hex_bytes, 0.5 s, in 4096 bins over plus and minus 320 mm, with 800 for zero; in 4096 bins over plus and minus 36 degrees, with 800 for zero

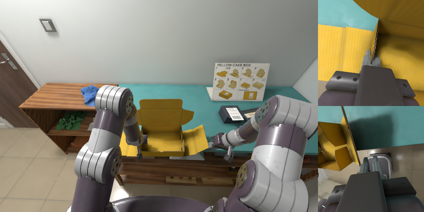R 274 670 375, -39 89 24, 91 41 -3, 14. L -108 720 450, 3 88 48, 100 -1 -4, 7. Base. Camera 1542, 0 69 72, 100 0 0

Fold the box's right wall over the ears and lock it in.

8A962677E80F804802783800800800800800800FFF800800800
